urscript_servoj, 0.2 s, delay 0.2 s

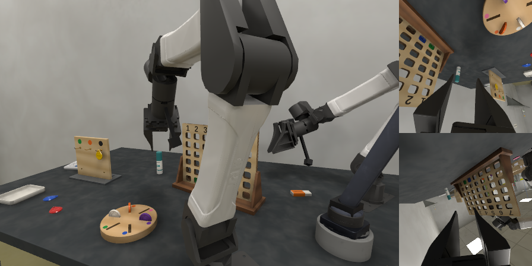R joints 5 -23 146 5 29 -26, 314 -139 123, 30 90 -30, -92 36 15, 34. L joints 1 -20 111 54 84 -13, 342 289 184, 57 -11 -81, 25 97 5, 46. Camera -186 465 317, 86 -49 -17, -49 -87 0
servoj([0.0832, -0.3935, 2.5541, 0.0887, 0.5067, -0.4553]) # right
rq_move(141) # right
servoj([0.0129, -0.3446, 1.9370, 0.9360, 1.4719, -0.2222]) # left
rq_move(99) # left

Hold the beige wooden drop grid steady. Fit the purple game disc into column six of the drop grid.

servoj([0.2914, -0.2061, 2.3824, 0.3105, 0.4901, -0.7962]) # right
servoj([-0.2069, -0.3540, 2.1157, 0.9242, 1.2785, -0.5960]) # left
